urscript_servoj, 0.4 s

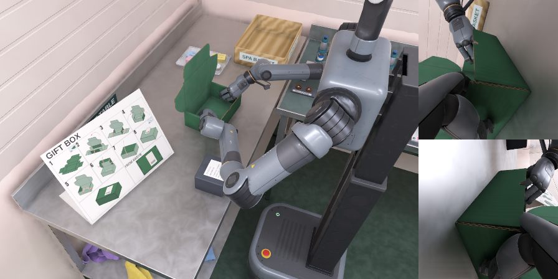R joints -13 39 -15 113 51 -35 -84, 520 -265 29, 71 -16 -69, 19 98 -2, 4, tips 15 34 123, 24 54 123, 6 55 123, -13 56 120. L joints 35 39 -71 98 25 -21 -19, 545 -37 37, 58 -13 -80, 3 99 -14, 3, tips 13 -41 119, 25 -58 123, 6 -63 123, -14 -65 122. Torso joints 739. Base. Camera 126 924 1099, 25 -63 -74, -93 -37 0
servoj([-0.2209, 0.6743, -0.2609, 1.9782, 0.8905, -0.6057, -1.4600]) # right
rq_move(245) # right
set_thumb([0.015, 0.034, 0.123]) # right
set_index([0.024, 0.054, 0.123]) # right
set_middle([0.006, 0.055, 0.123]) # right
set_ring([-0.013, 0.056, 0.120]) # right
servoj([0.6096, 0.6732, -1.2392, 1.7171, 0.4353, -0.3658, -0.3296]) # left
rq_move(247) # left
set_thumb([0.013, -0.041, 0.119]) # left
set_index([0.025, -0.058, 0.123]) # left
set_middle([0.006, -0.063, 0.123]) # left
set_ring([-0.014, -0.065, 0.122]) # left
set_torso([0.739])
set_base([0.000, 0.000, 0.0000])

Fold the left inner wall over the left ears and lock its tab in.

servoj([-0.2140, 0.7048, -0.2801, 1.9569, 0.9886, -0.5575, -1.5475]) # right
rq_move(255) # right
set_thumb([0.022, 0.072, 0.104]) # right
set_index([0.023, 0.037, 0.115]) # right
set_middle([0.006, 0.051, 0.120]) # right
set_ring([-0.014, 0.055, 0.119]) # right
servoj([0.4244, 0.5386, -1.1340, 1.6685, 0.0301, -0.4578, -0.3530]) # left
rq_move(255) # left
set_thumb([0.021, -0.063, 0.108]) # left
set_index([0.024, -0.044, 0.117]) # left
set_middle([0.006, -0.057, 0.121]) # left
set_ring([-0.013, -0.057, 0.119]) # left
set_torso([0.738])
set_base([0.000, 0.000, 0.0004])
